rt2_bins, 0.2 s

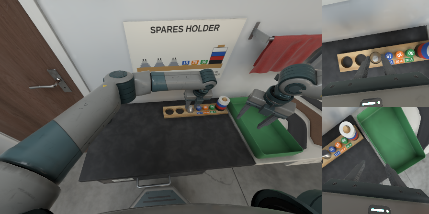R 417 -435 947, 11 -9 -99, -66 -75 0, 78. L 597 -221 856, 26 0 -97, 1 -100 0, 42. Base. Head -4 50. Camera 132 -9 1424, 64 -4 -77, -7 -100 0

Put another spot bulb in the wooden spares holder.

0 128 128 128 128 128 128 101 128 128 129 128 128 128 171 128 128 128 128 128
